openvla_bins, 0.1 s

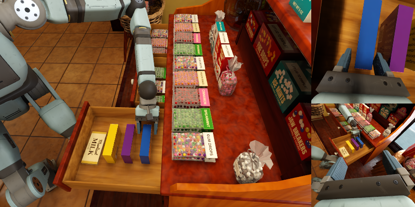R -368 157 258, 68 -25 69, 73 20 -65, 94. L -35 113 787, -1 96 28, -100 -4 7, 58. Camera 1443, -4 -62 -79

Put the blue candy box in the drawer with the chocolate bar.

128 128 128 128 128 128 255 128 116 115 128 128 128 180
